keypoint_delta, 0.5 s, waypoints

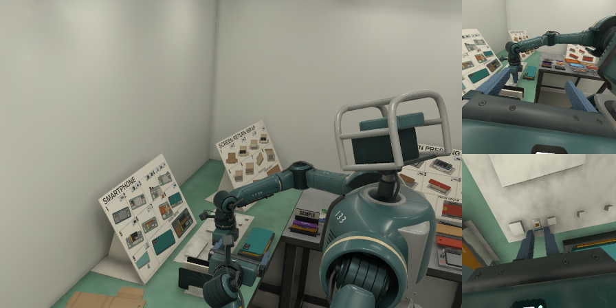R 30 921 1405, 4 100 -1, 32 0 95, 21. L 72 682 1076, 27 10 96, 96 10 -28, 110. Base. Camera 936, 2 36 93, 100 -6 0

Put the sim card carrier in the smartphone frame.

R502485502503500510496500490 L500500500 B500500500
